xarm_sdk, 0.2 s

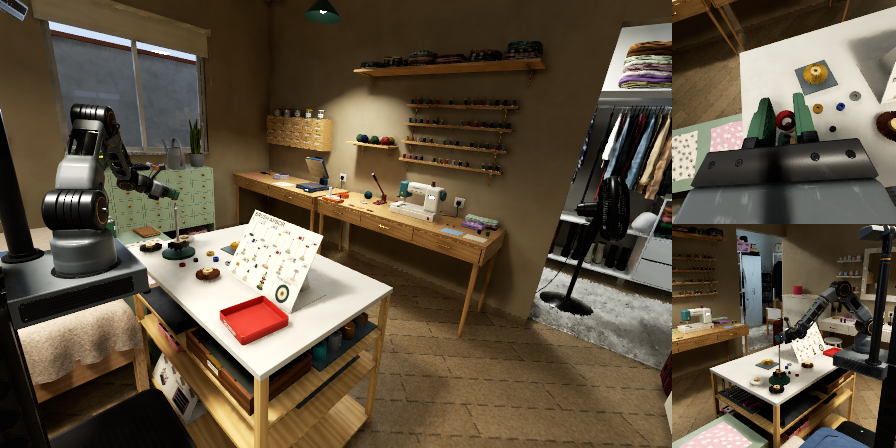R 455 392 1077, 91 -8 -41, -9 -100 0, 24. Base. Camera -70 -1037 1428, 72 62 -31, 67 -74 8
arm.set_servo_cartesian([455.1, 391.7, 1076.5, -179.6, -65.7, -5.4])
arm.set_gripper_position(218)
base.move(0.0, 0.0, 0.0)

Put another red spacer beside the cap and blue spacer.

arm.set_servo_cartesian([461.5, 357.0, 1076.4, -179.5, -65.7, -5.5])
arm.set_gripper_position(137)
